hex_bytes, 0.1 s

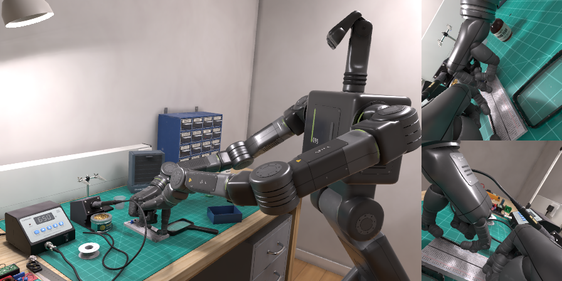R -200 485 998, -6 89 -45, -64 -38 -67, 0, tips 22 44 80, 18 42 122, 6 44 74, -10 40 66, -22 38 60. L -149 484 940, -14 98 -16, 77 0 -64, 19, tips 16 -23 108, 17 -71 108, 6 -45 63, -10 -42 56, -22 -41 51. Camera 502, 1 18 98, 100 -7 0

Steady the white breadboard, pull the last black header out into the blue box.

800800800800800800FFF80080080080480D8048008008008008008008008008007F57FD7CB800800800F46800800800800800800800800800800800800800800800
